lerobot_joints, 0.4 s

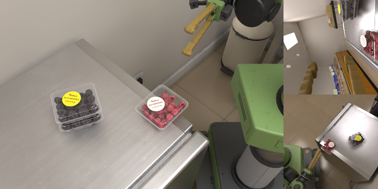R joints 138 15 162 87 104 -1, -54 -390 185, 83 -56 -3, -2 3 -100, 66. Torso joints 179. Camera 517 -509 715, -60 -1 -80, 0 100 -1
{"j1.pos": 138.0, "j2.pos": 15.0, "j3.pos": 162.4, "j4.pos": 87.0, "j5.pos": 103.7, "j6.pos": -0.8, "grip.pos": 68, "t1.pos": 178.7}

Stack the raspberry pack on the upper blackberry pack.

{"j1.pos": 137.9, "j2.pos": 14.9, "j3.pos": 162.4, "j4.pos": 87.0, "j5.pos": 103.8, "j6.pos": -0.6, "grip.pos": 68, "t1.pos": 178.7}
